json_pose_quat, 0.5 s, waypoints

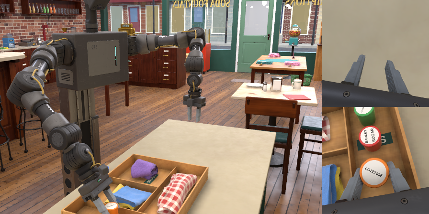R 665 -483 53, 55 15 -82, 26 -97 0, 45. L 505 269 152, 0 0 -100, 100 0 0, 40. Base. Camera 1357 -1105 657, -59 76 -26, 79 61 0
{"right": {"position": [0.665, -0.483, 0.053], "rotation": [0.040, -0.946, -0.124, -0.296], "gripper": 0.045}, "left": {"position": [0.505, 0.269, 0.152], "rotation": [0.002, -0.707, -0.707, 0.002], "gripper": 0.040}, "base": [0.000, 0.000, 0.000]}

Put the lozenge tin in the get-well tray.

{"right": {"position": [0.665, -0.483, 0.034], "rotation": [0.040, -0.946, -0.124, -0.297], "gripper": 0.042}, "left": {"position": [0.505, 0.270, 0.152]}}
